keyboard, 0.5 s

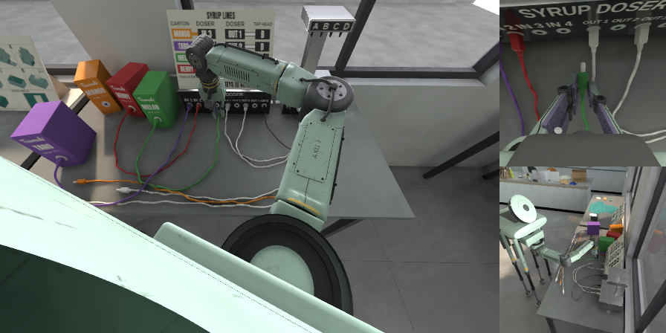R -129 460 570, 2 98 20, 100 0 -8, 15. Base. Head 24 57. Camera 547, 0 84 55, 100 0 0

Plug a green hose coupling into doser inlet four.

> a25 f20 w38 q3 x6
